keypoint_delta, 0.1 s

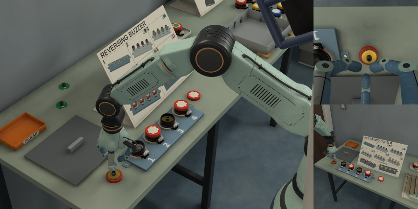R -125 1137 1126, 0 100 1, -91 0 -41, 17, tips 0 -17 132, 14 8 131, -14 8 131. Base. Camera 1996, 0 62 78, 100 -1 0

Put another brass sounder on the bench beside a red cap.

R520476530498500498506500502t500499501i501500501m499500501
